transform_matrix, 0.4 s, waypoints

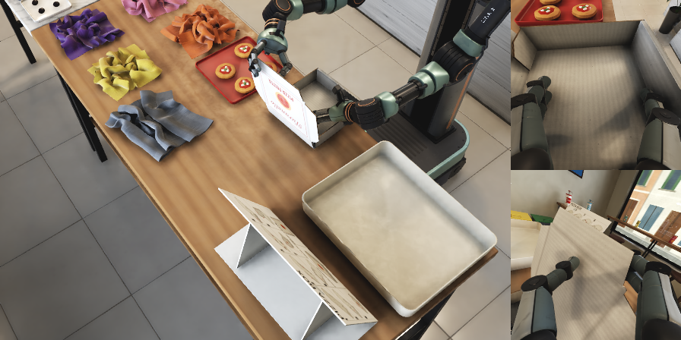R 728 -32 1046, 69 72 -9, 69 -61 39, 47, tips 0 -33 146, 12 32 147, -12 30 147. L 553 16 819, 1 -79 -62, -100 3 -5, 126, tips 0 75 145, 12 -72 147, -12 -74 146. Base. Camera 1364 824 2133, -32 -47 -82, -81 59 -3
right matrix: -0.221 0.692 0.687 0.728 0.331 -0.609 0.721 -0.032 0.917 0.387 -0.095 1.046; gripper: 0.047; thumb: 0.000 -0.033 0.146; index: 0.012 0.032 0.147; middle: -0.012 0.030 0.147
left matrix: -0.060 -0.998 0.009 0.553 -0.618 0.030 -0.786 0.016 0.784 -0.052 -0.618 0.819; gripper: 0.126; thumb: 0.000 0.075 0.145; index: 0.012 -0.072 0.147; middle: -0.012 -0.074 0.146
base: 0.000 0.000 0.000

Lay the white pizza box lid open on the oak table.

right matrix: -0.456 0.458 0.763 0.733 0.550 -0.530 0.646 -0.035 0.700 0.714 -0.010 1.038; gripper: 0.036; middle: -0.012 0.032 0.147
left matrix: -0.067 -0.998 0.019 0.551 -0.629 0.027 -0.777 0.017 0.774 -0.064 -0.630 0.803; gripper: 0.116; thumb: 0.000 0.056 0.150; middle: -0.012 -0.058 0.151
